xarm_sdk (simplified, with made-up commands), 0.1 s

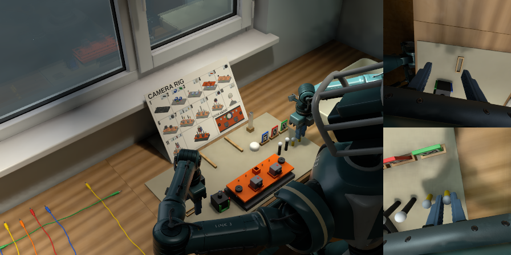R 439 -290 46, 0 0 -100, 0 -100 0, 16. L 393 299 116, 0 0 -100, 100 -9 0, 60. Base. Camera -318 773 1188, 62 -43 -65, -61 -79 -5
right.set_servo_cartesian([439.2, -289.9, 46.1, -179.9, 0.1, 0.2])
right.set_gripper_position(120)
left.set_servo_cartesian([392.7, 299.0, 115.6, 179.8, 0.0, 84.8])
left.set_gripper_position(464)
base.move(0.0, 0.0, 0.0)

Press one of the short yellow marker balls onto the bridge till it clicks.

right.set_servo_cartesian([438.8, -288.6, 66.1, -179.9, 0.1, 0.2])
right.set_gripper_position(54)
left.set_servo_cartesian([392.7, 298.9, 115.5, 179.8, 0.0, 84.8])
base.move(-0.2, 0.2, 0.0)
